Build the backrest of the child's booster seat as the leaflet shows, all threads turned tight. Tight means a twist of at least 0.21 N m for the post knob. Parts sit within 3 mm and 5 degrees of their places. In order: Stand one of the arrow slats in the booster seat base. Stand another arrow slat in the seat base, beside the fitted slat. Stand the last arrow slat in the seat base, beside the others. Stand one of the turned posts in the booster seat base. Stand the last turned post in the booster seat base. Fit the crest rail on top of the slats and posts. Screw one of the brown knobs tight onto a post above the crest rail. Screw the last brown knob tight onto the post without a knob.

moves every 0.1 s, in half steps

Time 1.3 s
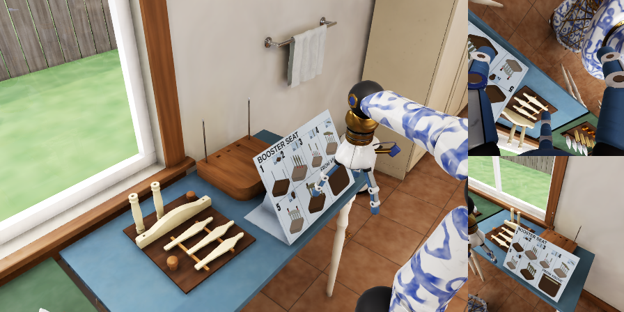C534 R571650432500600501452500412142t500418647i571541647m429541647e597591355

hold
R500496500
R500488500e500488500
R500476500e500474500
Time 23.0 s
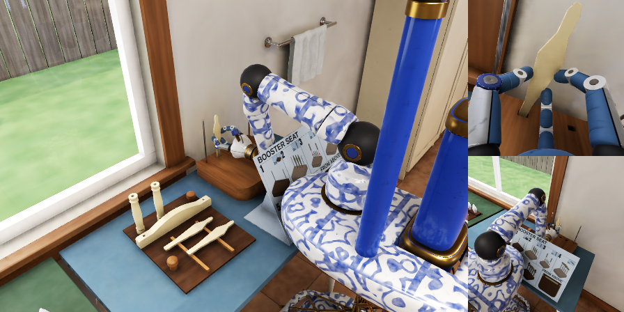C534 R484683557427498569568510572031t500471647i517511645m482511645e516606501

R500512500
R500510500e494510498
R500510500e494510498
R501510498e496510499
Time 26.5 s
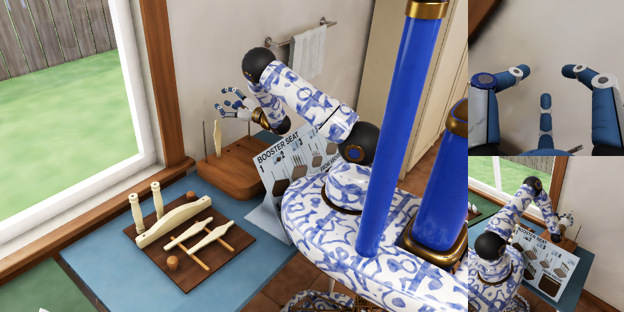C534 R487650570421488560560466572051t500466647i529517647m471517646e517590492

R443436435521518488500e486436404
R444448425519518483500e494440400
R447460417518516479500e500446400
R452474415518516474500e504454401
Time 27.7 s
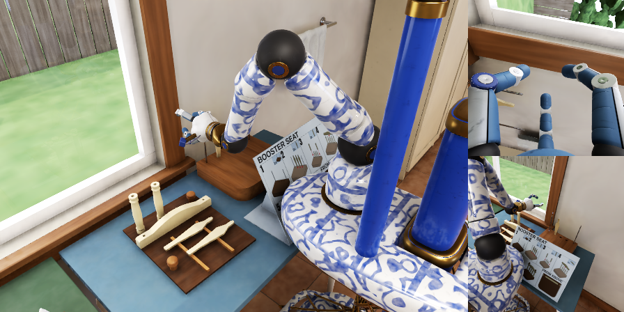C534 R459644513439518577514407534051t500466647i529517647m471517646e525564432

R479536405511484434500
R480534408509476433500
R487532417509468433500
R497528431510460436500
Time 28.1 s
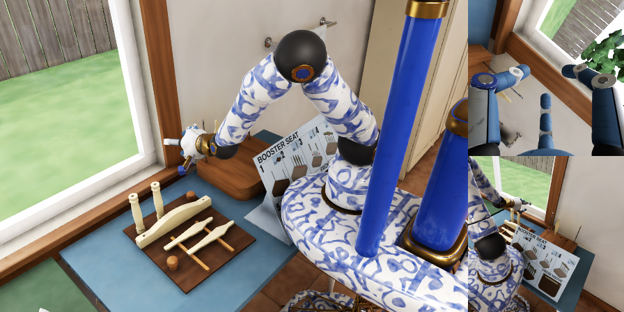C534 R456653492441543568462411523051t500466647i529517647m471517646e533561421

R510528444509456439500
R523532455508454441500
R532536465506452443500
R544542473503450444500
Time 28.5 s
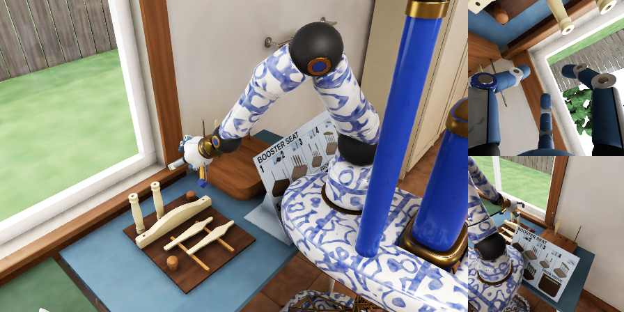C534 R460661481444565551423436497051t500466647i529517647m471517646e539558421

R551546476501448445500
R557550478499448444500
R561550479495450443500
R560548481492450444500
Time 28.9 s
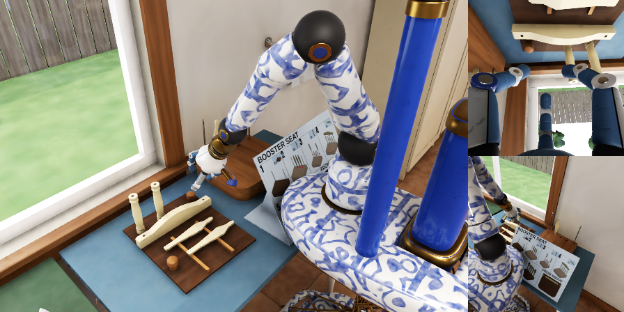C534 R473672475459586531412472462051t500466647i529517647m471517646e541554428

R557546484492448446500
R553544487489448447500
R546542489486446450500
R538540495481446457500e458520546
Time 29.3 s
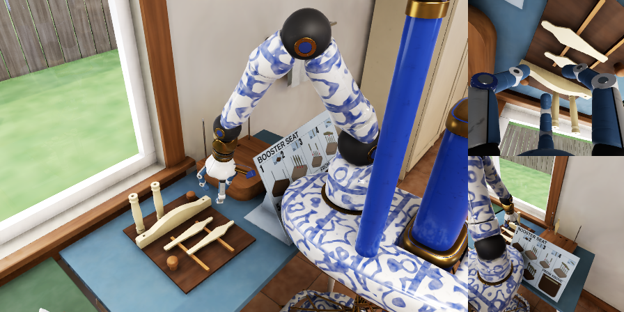C534 R485682471487598514429500430051t500466647i529517647m471517646e535556437

R529536502481452470500e462520546
R521528506483464483500
R513516505488478493500
R505506504494490498500
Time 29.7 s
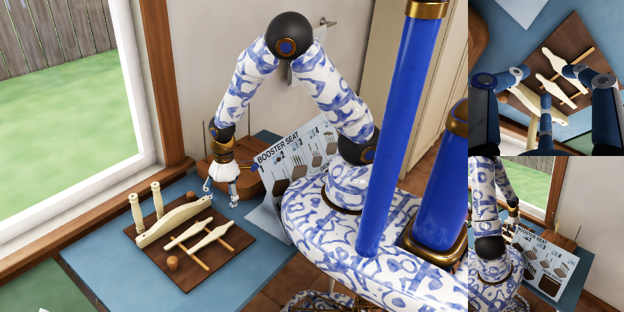C534 R491688471500600500452500412051t500466647i529517647m471517646e529559446

hold
hold
R486508491
R476516483500502500500
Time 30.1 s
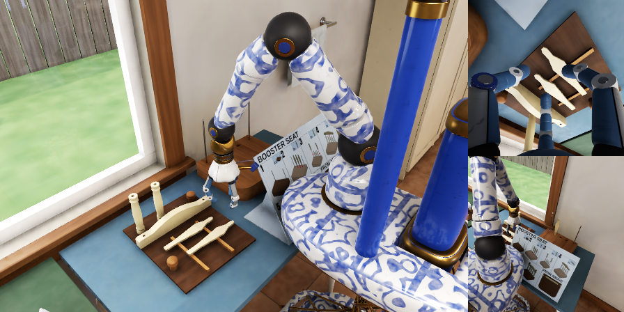C534 R490689471500600500453500412051t500466647i529517647m471517646e528560446

R481528487
R495538496
R499542502
R500542500
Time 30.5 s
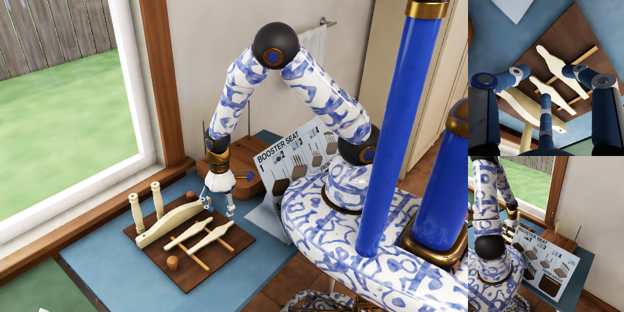C534 R487697469500600500452500412051t500466647i529517647m471517646e522565446

R500542500
R502542501
R502544501
R500542500
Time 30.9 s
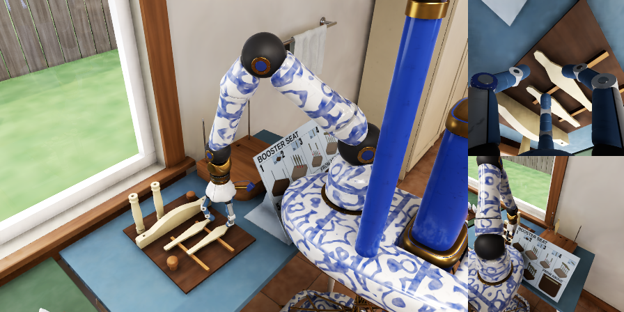C534 R487706469500600500452500412051t500466647i529517647m471517646e516571450

R500538500
R502534501
R502520501
hold
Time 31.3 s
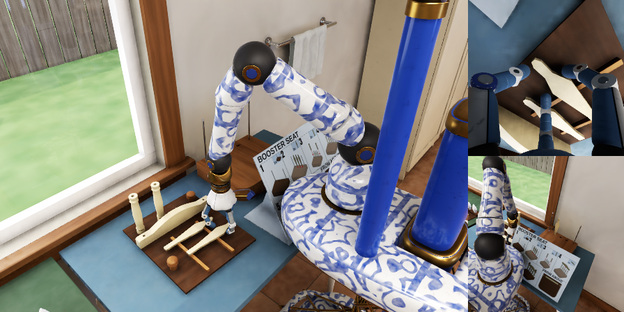C534 R487713469500600500452500412051t500466647i529517647m471517646e512575453

hold
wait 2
Rt500506500i495497500m504498500
Rt500511500i490494500m509495500
Rt500512500i490494500m510495500
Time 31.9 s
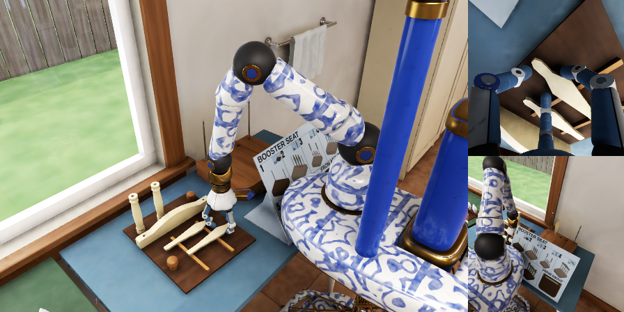C534 R487713469500600500452500412043t500471647i525515647m474515646e512575453

Rt500502499i496498498m503499499
Rt500506498i492495497m507496498
Rt500508497i488493495m511494496
Rt500509497m511494496
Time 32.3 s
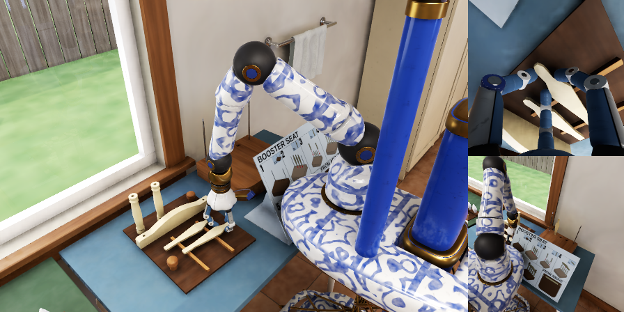C534 R487713469500600500452500412025t500480645i518510645m482510645e512575453

hold
R500490500t500505499m506498498
R500470500i491494496e514480478
R501458498t500504499e522472474
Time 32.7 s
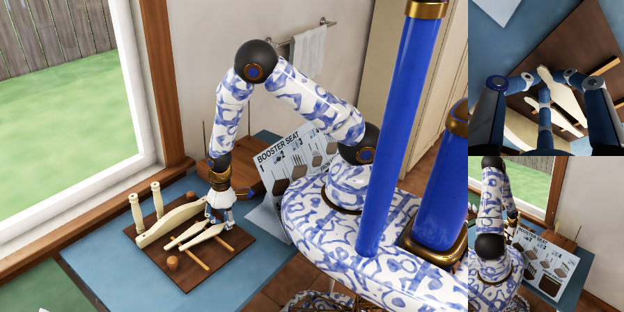C534 R487710469500600500452500412017t500484644i516510645m486505643e514573451

R499462497t500502499i493495497m503501499
R499474502t500501500i495496498m501503500
Rt500499501i497497499m499504501
Rt500498501i498498499m498504502
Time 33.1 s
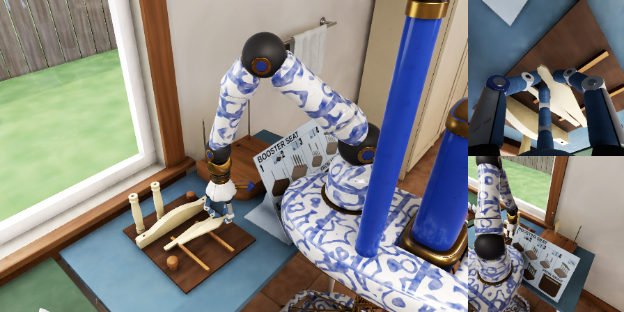C534 R487705469500600500452500412018t500484645i517510646m486506643e517569449

Rt500497501i498498500m498504502
Ri499499500m498504502
R502506494499500502500t500498501m498503501
R505520485494500504500
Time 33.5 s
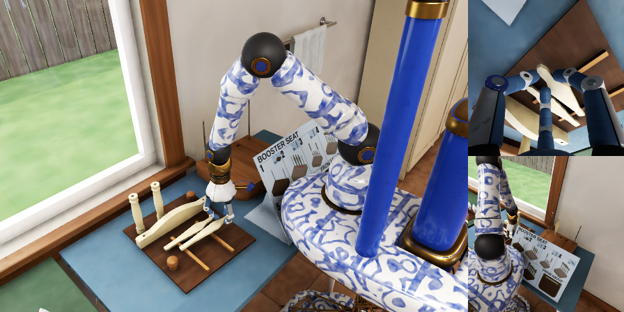C534 R487705469499600499452499412023t500481646i517510646m483509646e517570449

R507528481492500505500i500500499
R506530483492500505500t500499500m499501501
R507528486492500504500
R505524493
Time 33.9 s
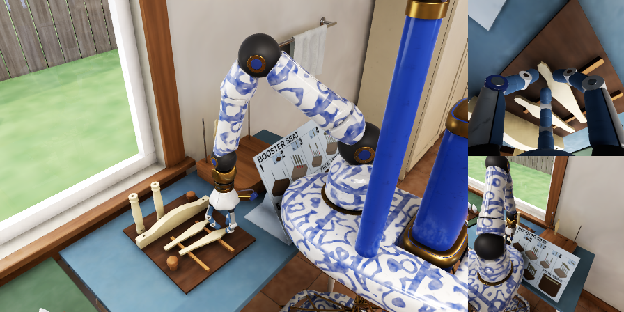C534 R489712465496600494452493412025t500479646i517510646m481510646e515573458

R501516498497500501500t500499500i502501501
R500508500
R500502500
Rm501501500
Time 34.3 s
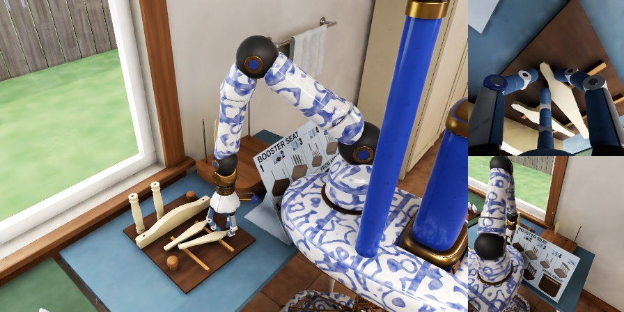C534 R489714464496600493452491413027t500479646i519511646m481510647e514574460

Rm501502500
hold
hold
hold
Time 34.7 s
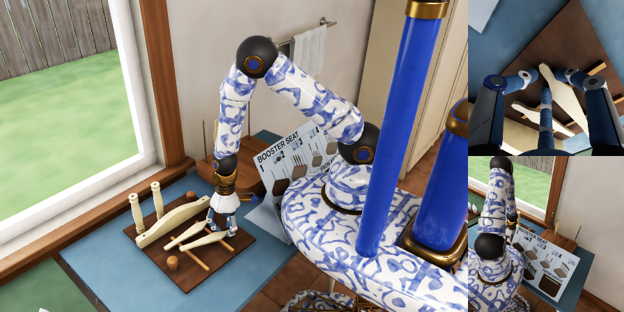C534 R489714464496600493452491413027t500479646i519511647m481511647e514574460

hold
Rt500498500i501500500m499501500
Rt500493501i506504501m493504500
Rt500488500i511506500m487508499
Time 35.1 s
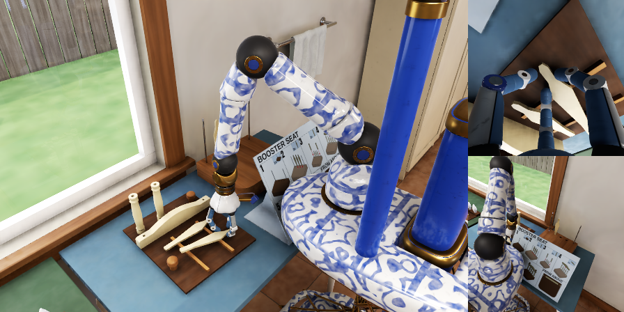C534 R489714464496600493452491413031t500476647i520512647m480512647e514574460

Rm489506500
Ri506503500m494503500
hold
hold
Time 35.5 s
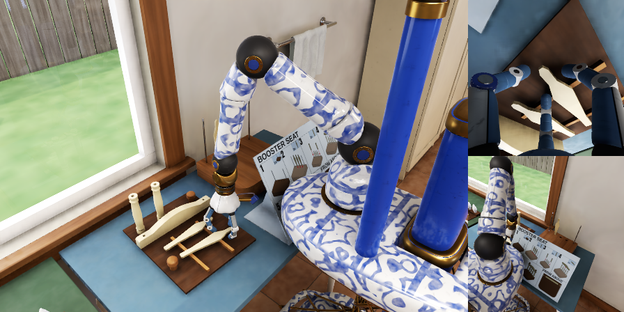C534 R489714464496600493452491413052t500466646i529517647m470517646e514574460

R500494500
R500490500
R500480500
R499472497501498498500
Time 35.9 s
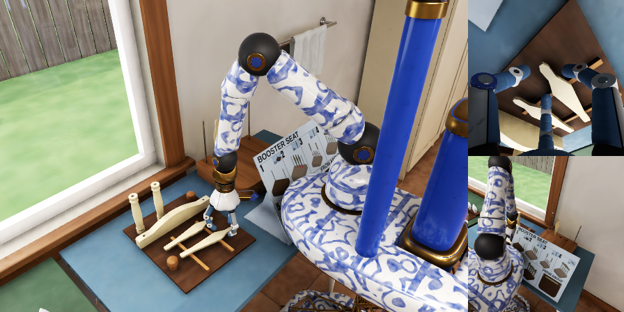C534 R489711464496600493452491412052t500466646i529517647m470517646e515572459

R479470486505492498500
R455472471510486495500
R448478467510484495500
R457486472508486496500
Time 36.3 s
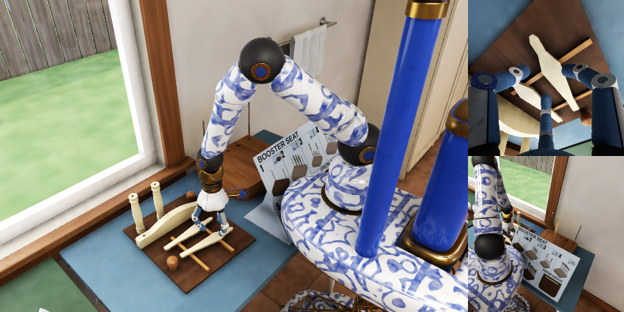C534 R480705459499600498461498408052t500466646i529517647m470517646e516571445

R474492484505492498500
hold
hold
hold
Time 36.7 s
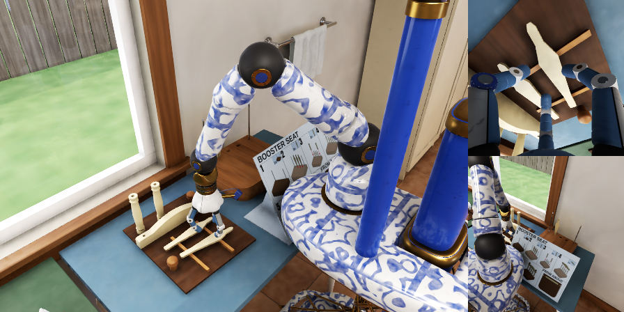C534 R478705457500600500463500407052t500466646i529517647m470517646e515572440

R499516497t500499500i501501499m499500500
R499534496500498500500t500497500i503502499m498501500
R499540497t500497500
R501534498i502501500
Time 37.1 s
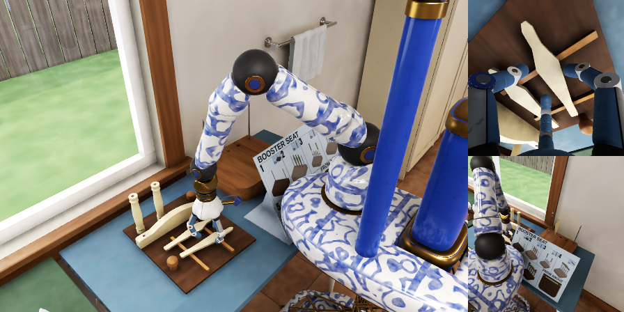C534 R478712457500600500464500407057t500464646i532518646m469518647e512576441

R502520501
hold
hold
hold
Rt500505500i496498500m505497500
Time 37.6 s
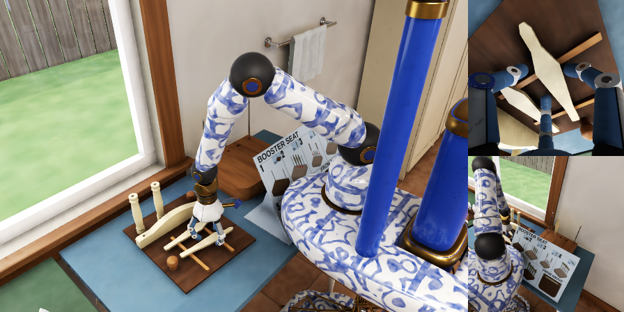C534 R478713457500600500464500407057t500463646i532518646m468518647e510578442

Rt500511500i491495500m510495500
Rt500511500i490494500m510494500
Rt500502499i496498499m504498499
Rt500504498i493496497m506496497
Rt500508497i489493495m509495496
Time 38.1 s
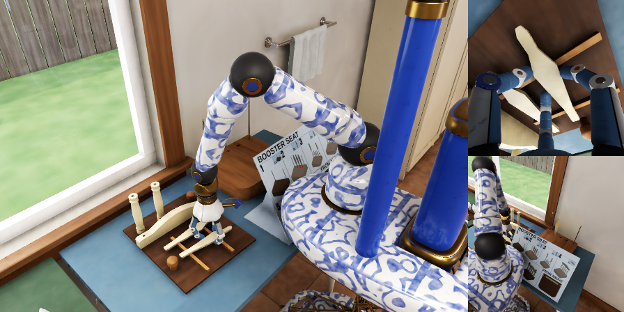C534 R478713457500600500464500407041t500471646i526515646m476513646e510578442

Rm509496497
Rt500507498m507498498
R500488500i490492496m505501499
R500470500
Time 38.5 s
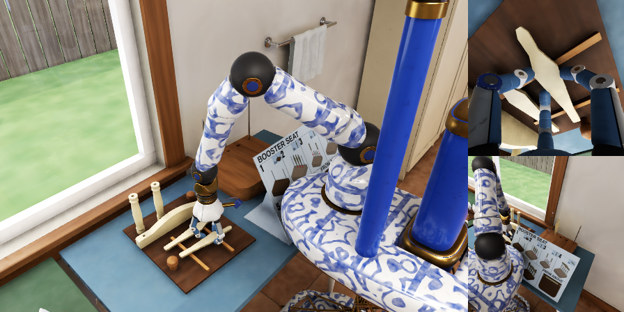C534 R478712457500600500464500407036t500474645i525516646m479510645e511577442

R501460498i491491496e523474485
R500462500e521476484
R498474499
R500488500m506501498
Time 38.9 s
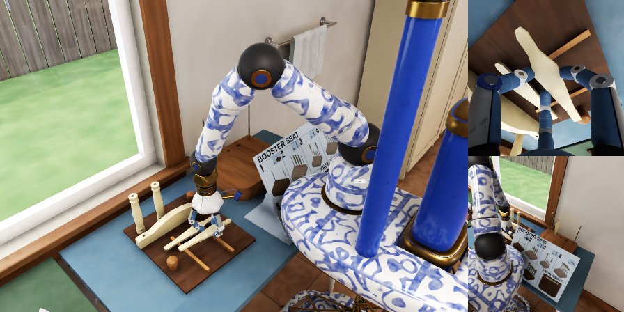C534 R478705457500600500464500407037t500474645i526515646m479511645e515572439

hold
hold
R506494525506492502500i491491496m505502499
R513488553511486504500
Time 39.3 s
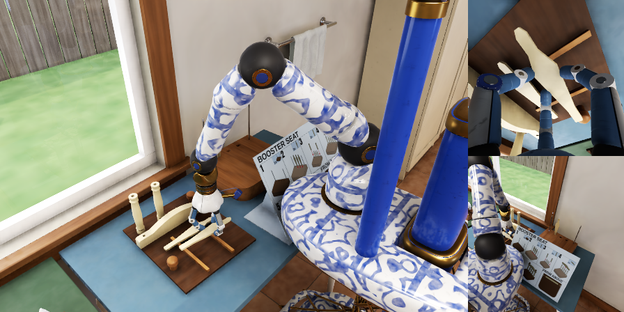C534 R478704459499600502466502406037t500474645i526515646m480511645e516571440

R517482576517482506500
R519478590521478507500
R519474594521476507500
R522472597521476506500
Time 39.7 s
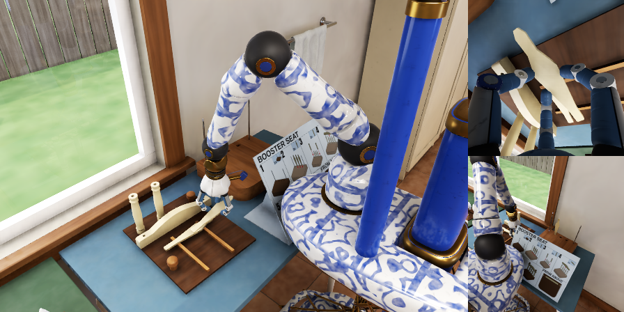C534 R482699478493599515481513403037t500474645i527514646m481512645e519567445

R523472595524476504500i489491496m503501500
R523472595524476504500
R523472595526478503500
R523472595526478503500
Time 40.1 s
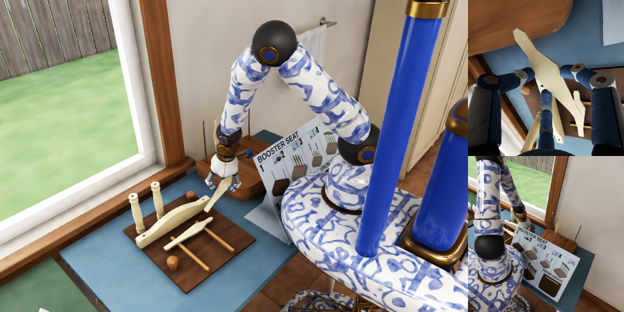C534 R487693500485594530498530405037t500474645i527514646m480512645e523564450

R521470595528478504500
R521470595530478505500
R521470595530478505500e500502517
R519468594533478503500e495506519
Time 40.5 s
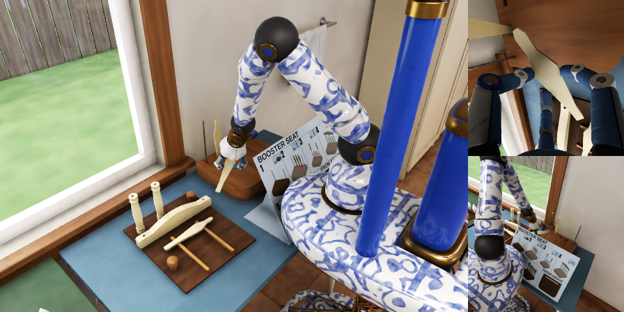C534 R491686521476585546513550414037t500474645i527514646m480512645e524563455

R519468596537478503500e486514516
R517470595540478502500t501505498m502501499
R512470596540476502500
R510470597542476500500
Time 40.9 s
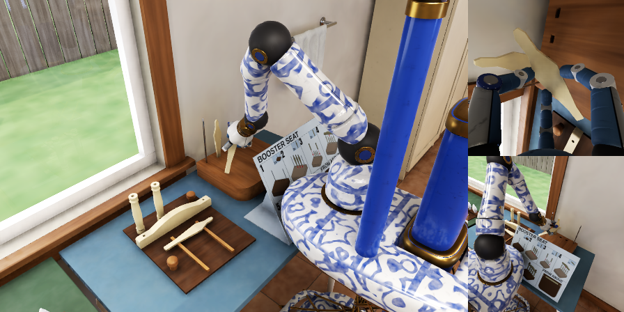C534 R495679543465570563525572435037t500474645i527514646m480512645e520567460

R507472598547476500500
R501474598549476499500
R498478595551474499500
R496482588554472503500e452602557
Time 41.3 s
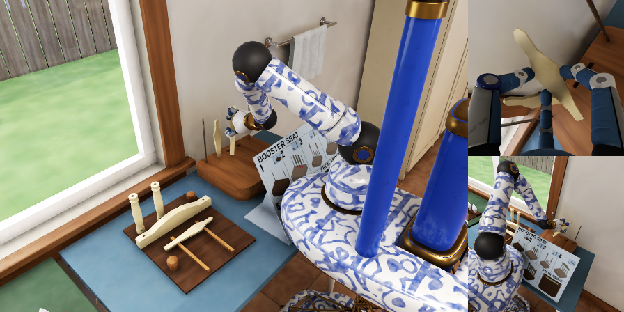C534 R495673565452545575536588469037t500474645i527514646m480512645e510582468

R493490566557470506500e459614562
R491498537557470508500i488490495m502502500e458634545
R486508493554472504500e451648499
R483514458551478501500e454642462
